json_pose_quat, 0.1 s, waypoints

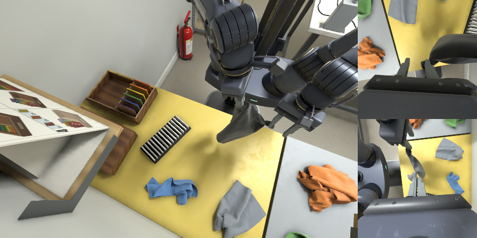R 439 -33 368, 0 34 -94, 100 0 0, 2. L 419 125 262, 20 -5 -98, -26 -96 0, 41. Base. Camera 740 -70 801, -36 -21 -91, -43 90 -4
{"right": {"position": [0.439, -0.033, 0.368], "rotation": [0.123, -0.697, -0.696, -0.122], "gripper": 0.002}, "left": {"position": [0.419, 0.125, 0.262], "rotation": [0.013, 0.986, -0.132, 0.103], "gripper": 0.041}, "base": [0.000, 0.000, 0.000]}

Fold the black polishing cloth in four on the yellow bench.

{"right": {"rotation": [0.118, -0.699, -0.696, -0.118], "gripper": 0.000}, "left": {"position": [0.419, 0.126, 0.262], "rotation": [0.011, 0.987, -0.127, 0.100]}, "base": [0.000, 0.001, 0.000]}
